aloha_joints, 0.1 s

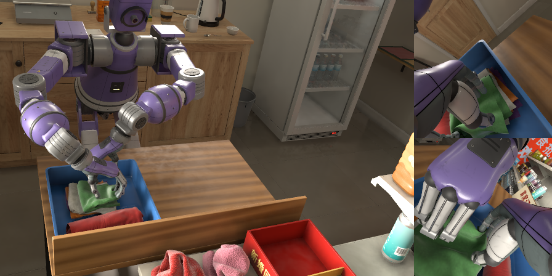R joints 117 35 -87 53 128 -72 -81, 638 -165 77, 9 10 -99, 1 99 10, 40, tips 15 19 124, 21 75 126, 4 74 125, -12 75 122. L joints 124 1 -97 66 105 -55 -33, 551 -158 75, 11 10 -99, 1 99 10, 40, tips 15 -19 124, 21 -74 126, 4 -75 125, -12 -75 122. Torso joints 338. Base. Camera 1634 -404 927, -75 41 -52, 39 91 16
[2.165, 0.023, -1.691, 1.144, 1.836, -0.953, -0.576, 0.42, 0.015, -0.019, 0.124, 0.021, -0.074, 0.126, 0.004, -0.075, 0.125, -0.012, -0.075, 0.122, 2.041, 0.614, -1.518, 0.923, 2.230, -1.249, -1.421, 0.42, 0.015, 0.019, 0.124, 0.021, 0.075, 0.126, 0.004, 0.074, 0.125, -0.012, 0.075, 0.122, 0.338, 0.000, 0.000, 0.000]

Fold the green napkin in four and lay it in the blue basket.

[2.182, 0.018, -1.676, 1.141, 1.843, -0.973, -0.570, 0.42, 0.015, -0.019, 0.124, 0.021, -0.074, 0.126, 0.004, -0.075, 0.125, -0.012, -0.075, 0.122, 2.060, 0.621, -1.511, 0.933, 2.225, -1.266, -1.402, 0.42, 0.015, 0.019, 0.124, 0.021, 0.075, 0.125, 0.004, 0.074, 0.125, -0.012, 0.075, 0.122, 0.338, 0.000, 0.000, 0.000]
